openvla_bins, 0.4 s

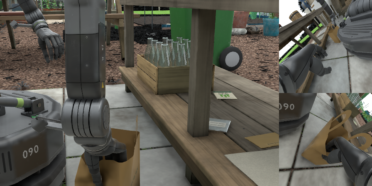R -88 199 701, 0 96 28, 18 -28 94, 0, tips 16 42 123, 22 56 124, 4 54 125, -12 53 120, -25 52 107. L -361 -141 1267, 21 98 1, -58 12 80, 44, tips 15 -17 124, 21 -76 125, 4 -76 125, -12 -77 122, -28 -78 109. Camera 550, -1 -96 -28

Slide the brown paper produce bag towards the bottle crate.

129 98 120 128 128 128 0 128 128 128 128 127 128 128 128 128 128 128 128 129 127 127 128 128 128 128 128 128 118 128 128 128 128 128 128 128 128 128 128 128 128 128 128 128
